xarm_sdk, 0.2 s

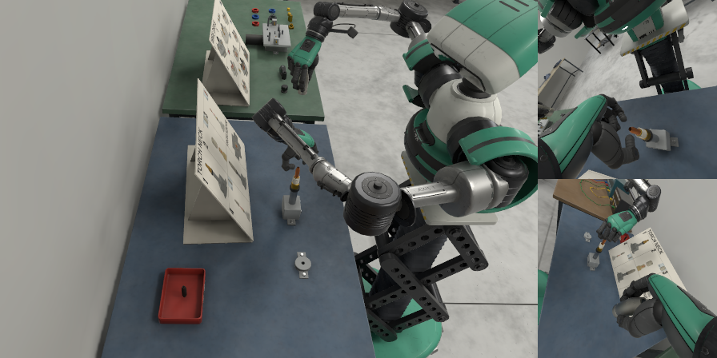R 375 -295 264, 1 1 -100, 58 81 1, 20, tips 16 29 124, 25 64 125, 7 64 125, -10 43 56, -22 42 51. L 403 -7 184, 1 0 -100, 85 52 1, 15, tips 17 -26 107, 17 -68 108, 7 -43 74, -10 -40 66, -21 -39 60. Base. Camera 570 862 973, -8 -72 -69, -100 3 8
right.set_servo_cartesian([374.8, -294.5, 264.3, 179.3, 0.1, 144.4])
right.set_gripper_position(174)
right.move_thumb(15.6, 29.0, 124.3)
right.move_index(24.7, 63.7, 124.9)
right.move_middle(6.8, 63.5, 124.8)
right.move_ring(-9.7, 43.0, 55.7)
right.move_little(-22.1, 42.0, 51.0)
left.set_servo_cartesian([402.5, -7.2, 184.0, 179.4, 0.3, 121.5])
left.set_gripper_position(129)
left.move_thumb(17.4, -26.2, 106.6)
left.move_index(17.0, -68.0, 108.1)
left.move_middle(6.6, -43.4, 74.2)
left.move_ring(-9.6, -40.0, 65.8)
left.move_little(-21.0, -38.5, 59.8)
base.move(0.0, 0.0, 0.0)

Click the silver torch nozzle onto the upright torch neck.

right.set_servo_cartesian([374.5, -294.4, 264.8, 179.3, 0.1, 144.4])
right.set_gripper_position(39)
right.move_thumb(19.9, 62.2, 110.2)
right.move_index(20.9, 44.4, 117.6)
right.move_middle(5.8, 47.7, 117.6)
right.move_ring(-9.8, 42.4, 55.9)
right.move_little(-21.6, 41.6, 51.0)
left.set_servo_cartesian([400.5, 1.5, 214.6, 179.4, 0.3, 129.5])
left.set_gripper_position(128)
left.move_thumb(17.3, -26.2, 106.6)
left.move_index(17.0, -67.4, 108.3)
left.move_middle(6.6, -43.3, 73.6)
left.move_ring(-9.6, -39.9, 65.8)
left.move_little(-20.7, -38.6, 59.8)
base.move(-0.1, 0.1, 0.0)
